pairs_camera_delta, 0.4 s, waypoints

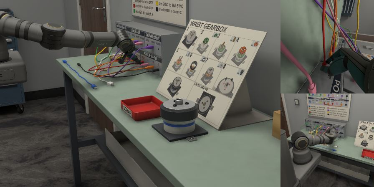R -4 -150 1787, 69 51 51, -45 -25 86, 0, tips 16 30 104, 13 48 106, 5 38 53. Base. Camera 1224, -4 -95 -30

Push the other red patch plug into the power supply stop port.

position x=-3 y=+0 z=-1 rotation rx=+0.1 ry=+0.6 rz=-0.2 thumb thumb_x=+1 thumb_y=+30 thumb_z=-15 index index_x=+7 index_y=-31 index_z=-18 middle middle_x=+0 middle_y=+0 middle_z=+0
